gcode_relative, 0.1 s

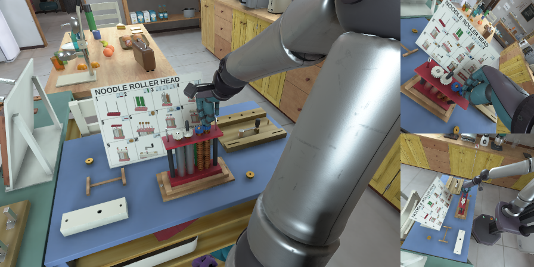R 493 -57 235, 2 0 -100, 99 13 2, 0, tips 15 40 123, 21 52 124, 4 54 124, -13 55 122, -28 57 109. Base. Camera -56 146 645, 75 -25 -61, -33 -94 -3

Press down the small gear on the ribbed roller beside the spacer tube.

G91 G1 X-0.5 Y-0.1 Z-2.2
